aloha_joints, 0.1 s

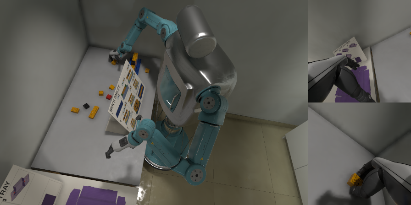R joints 19 79 -76 80 1 -27 126, 294 -619 22, 0 1 -100, 69 -72 0, 27, tips 15 26 124, 21 67 125, 4 68 125. L joints 42 44 -32 126 37 -97 47, 463 233 314, -1 0 -100, -100 0 1, 96, tips 15 12 123, 21 -106 124, 4 -106 125. Torso joints 383. Base. Camera 525 556 1232, -28 -48 -83, -93 35 11
[0.728, 0.770, -0.567, 2.198, 0.643, -1.699, 0.814, 1.00, 0.015, 0.012, 0.123, 0.021, -0.106, 0.124, 0.004, -0.106, 0.125, 0.337, 1.373, -1.321, 1.397, 0.012, -0.466, 2.203, 0.28, 0.015, 0.026, 0.124, 0.021, 0.067, 0.125, 0.004, 0.068, 0.125, 0.383, 0.000, 0.000, 0.000]

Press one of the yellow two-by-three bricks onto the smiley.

[0.727, 0.770, -0.567, 2.199, 0.643, -1.698, 0.814, 1.00, 0.015, 0.012, 0.123, 0.021, -0.106, 0.124, 0.004, -0.106, 0.125, 0.340, 1.476, -1.315, 1.533, 0.041, -0.492, 2.178, 0.13, 0.016, 0.041, 0.120, 0.020, 0.057, 0.122, 0.004, 0.062, 0.123, 0.383, 0.000, 0.000, 0.000]
